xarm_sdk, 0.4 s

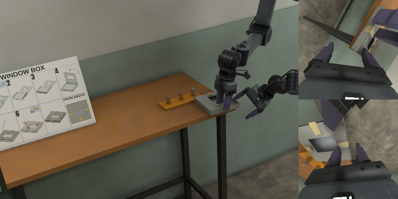R 444 -124 840, 9 -12 -99, 14 98 -11, 46. L 352 -112 798, 35 -67 -66, 31 -58 75, 87. Base. Camera 1454 1162 1709, -41 -79 -45, -86 50 -9
right.set_servo_cartesian([444.0, -124.1, 840.0, -173.9, 5.8, 172.3])
right.set_gripper_position(420)
left.set_servo_cartesian([352.4, -112.1, 797.6, 131.0, 0.2, 27.8])
left.set_gripper_position(785)
base.move(0.0, 0.0, 0.0)

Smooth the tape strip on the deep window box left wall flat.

right.set_servo_cartesian([443.6, -124.7, 851.8, -173.9, 5.8, 171.9])
right.set_gripper_position(340)
left.set_servo_cartesian([350.6, -110.6, 793.1, 132.1, 0.2, 27.7])
left.set_gripper_position(775)
base.move(-0.1, 0.0, 0.0)
